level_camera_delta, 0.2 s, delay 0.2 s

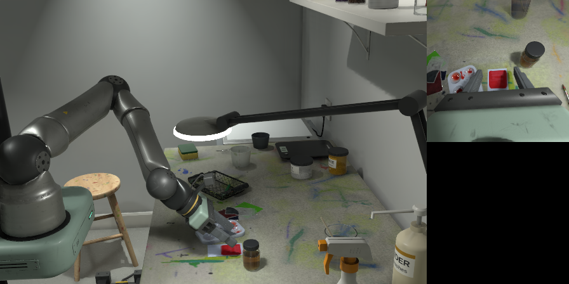R 15 647 1104, 73 68 5, 6 1 -100, 70. Base. Camera 698, -1 34 94, 100 4 0

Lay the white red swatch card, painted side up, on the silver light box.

R518529505500502500496
